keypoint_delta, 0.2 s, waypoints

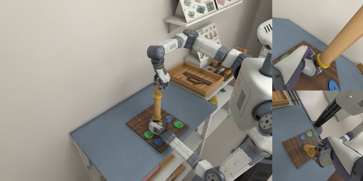R 95 645 873, -40 90 16, 84 43 -32, 23, tips 14 28 124, 24 64 125, 6 68 125, -10 40 61, -21 40 55. L 89 941 868, 21 38 90, 97 0 -23, 10, tips 15 -27 124, 16 -61 125, 7 -44 64, -9 -41 57, -21 -41 52. Base. Camera 1009, -3 61 79, 100 5 0

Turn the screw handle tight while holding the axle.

R483500478553506550511494538t502516495i499493498m500489496r500501497l500500498 L500500501491500502511500498t505464485i507534482m500499499r500500500l500499499 B500500500
